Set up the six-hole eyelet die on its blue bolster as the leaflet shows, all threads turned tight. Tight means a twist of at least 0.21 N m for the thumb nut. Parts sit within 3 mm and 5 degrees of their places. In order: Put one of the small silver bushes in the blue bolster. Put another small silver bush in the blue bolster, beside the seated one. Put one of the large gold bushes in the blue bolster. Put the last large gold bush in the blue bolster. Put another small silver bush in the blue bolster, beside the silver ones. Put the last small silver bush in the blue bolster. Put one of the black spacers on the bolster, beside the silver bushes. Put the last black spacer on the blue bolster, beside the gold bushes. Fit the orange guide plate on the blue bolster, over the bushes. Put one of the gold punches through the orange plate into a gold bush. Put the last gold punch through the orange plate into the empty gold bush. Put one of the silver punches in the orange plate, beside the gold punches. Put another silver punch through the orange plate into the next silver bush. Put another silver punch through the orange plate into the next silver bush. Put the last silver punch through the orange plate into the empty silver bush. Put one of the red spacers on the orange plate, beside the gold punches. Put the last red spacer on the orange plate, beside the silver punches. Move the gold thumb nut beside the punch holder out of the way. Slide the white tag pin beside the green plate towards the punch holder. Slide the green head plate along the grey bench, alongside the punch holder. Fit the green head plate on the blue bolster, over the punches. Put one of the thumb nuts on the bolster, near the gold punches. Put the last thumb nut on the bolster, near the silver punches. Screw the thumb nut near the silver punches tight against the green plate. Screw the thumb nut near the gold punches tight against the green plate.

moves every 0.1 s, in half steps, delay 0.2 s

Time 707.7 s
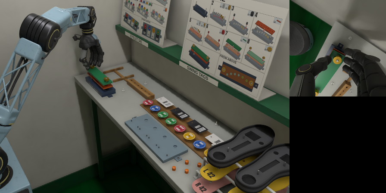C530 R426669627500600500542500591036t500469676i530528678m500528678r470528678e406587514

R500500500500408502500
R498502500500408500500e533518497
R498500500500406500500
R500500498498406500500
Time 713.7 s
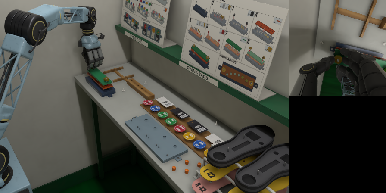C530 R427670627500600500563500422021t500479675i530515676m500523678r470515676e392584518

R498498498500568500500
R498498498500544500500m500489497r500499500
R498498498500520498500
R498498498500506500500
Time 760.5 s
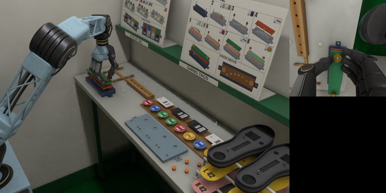C530 R451670588500600500418500442023t500476675i530521677m500522677r470521677e429585475

R496498497500596502500
R496500497500600502500t500510497
R496500499500600500500
R494500499500598500500e467482513
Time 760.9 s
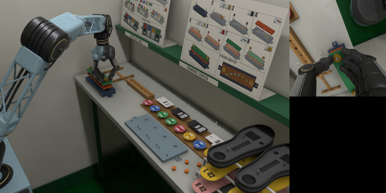C530 R451670589500600500400500491021t500476675i530518676m500520677r470517676e422581478

R494500499500598500500
R494500499500598502500m500497499
R494500501500596500500
R494500501500596500500
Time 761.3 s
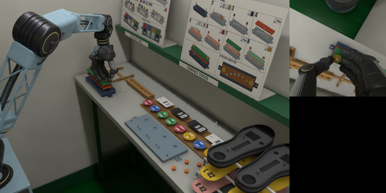C530 R451670588500600500423500563021t500477675i530517676m500520677r470517676e415578481

R493500503502596500500t500511496i500499500m500496499r500499500
R495500503502594500500
R495500503502594500500
R495502505500594500500t500507498i500501500m500497499r500501501
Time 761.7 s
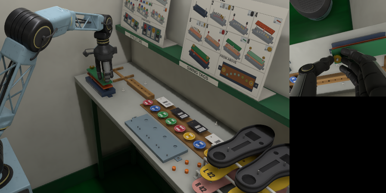C530 R451669588500600500479500598020t500477675i530517676m500520677r470517676e409575484

R495502505502596500500t500503500i500503501m500499500r500503502e483496511
R497502505502596500500r500503501
R500502502502594500500
R500502502500594500500t500504499
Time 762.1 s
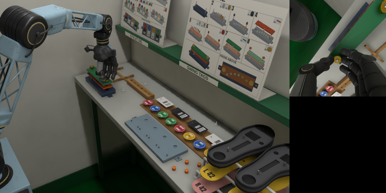C530 R451669588500600500544500590021t500477675i530518677m500521677r470518677e404573487

R500502502500594500500
R500502502502596500500
R500502500502596500500
R500502500500596500500m500497499r500499500
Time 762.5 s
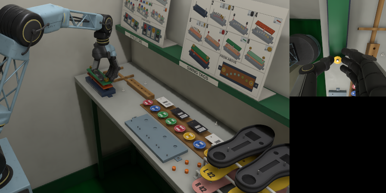C530 R451669588500600499586500551021t500477676i530519677m500521678r470519677e400573489

R500502500500594500500
R500502498500594500500
R500502498500592498500i500499500m500496499
R498502498500590500500
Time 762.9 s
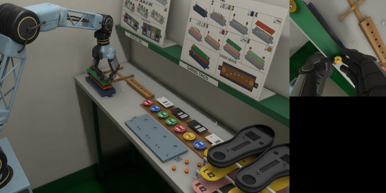C530 R451669589500600500598500478021t500478675i530519677m500522678r470519677e396572491

R498500498500590500500e489498504
R498500498500590500500t500503499m500495499
R498500500500590500500t500504499m500494499r500499500
R496502499500590500500m500495499
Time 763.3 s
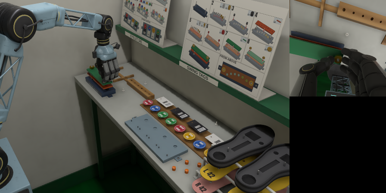C530 R452669588500600500565500424021t500478675i530518677m500522678r470518677e393571493

R498502500500590500500m500494499
R498500500500578500500i500499500
R498500500500560500500
R498502500500536500500
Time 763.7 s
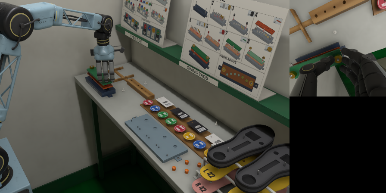C530 R451669588500600500507500400021t500479675i530518677m500522678r470518677e390571495

Rt500504499m500494498r500499500
hold
hold
R498502500500500500500t500502499m500496499
